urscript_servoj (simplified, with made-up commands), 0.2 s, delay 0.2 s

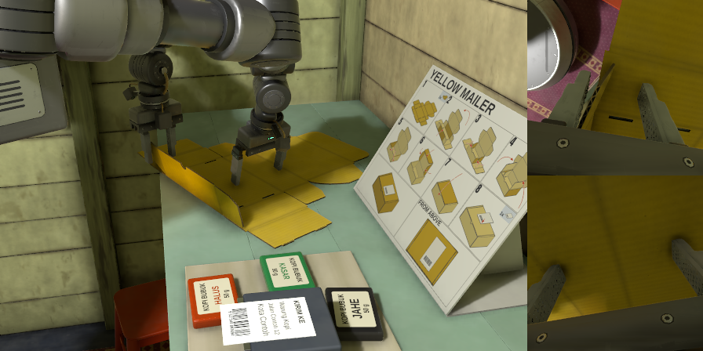R joints 78 0 -110 56 -54 9 60, 585 3 17, 0 25 -97, -100 1 0, 110. L joints 90 23 -126 107 -55 -10 80, 448 196 32, 1 0 -100, 100 -1 1, 50. Torso joints 761. Base. Camera -113 -911 571, 55 71 -44, 78 -62 -1
right: servoj([1.3621, -0.0048, -1.9192, 0.9722, -0.9481, 0.1509, 1.0461])
right: rq_move(1)
left: servoj([1.5645, 0.4009, -2.1960, 1.8719, -0.9670, -0.1823, 1.4024])
left: rq_move(140)
set_torso([0.761])
set_base([0.000, 0.000, 0.0000])

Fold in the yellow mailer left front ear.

right: servoj([1.3349, -0.0199, -1.9342, 0.9304, -0.9251, 0.1570, 1.0270])
left: servoj([1.5620, 0.3349, -2.1772, 1.6699, -0.9672, -0.0633, 1.3036])
set_torso([0.760])
set_base([0.000, 0.000, 0.0001])
